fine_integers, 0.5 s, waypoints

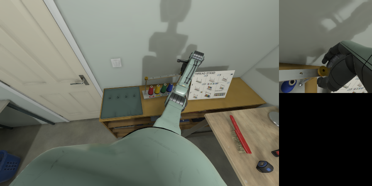R 871 -64 283, 0 0 -100, 100 2 0, 43, tips 20 25 148, 30 88 149, 8 86 150, -13 49 77. Base. Head 24 54. Camera 97 30 865, 54 24 -81, 41 -91 0
87070,-6388,28311,21928,22479,-57,4312,1963,2492,14842,3048,8809,14941,773,8620,14967,-1323,4920,7675,0,0,0,4203,9374

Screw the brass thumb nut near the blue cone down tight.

87051,-6078,28295,21919,22489,-54,2735,1970,3345,14844,3050,8144,14992,770,7728,14969,-1327,4797,7946,0,-1,1,4200,9374
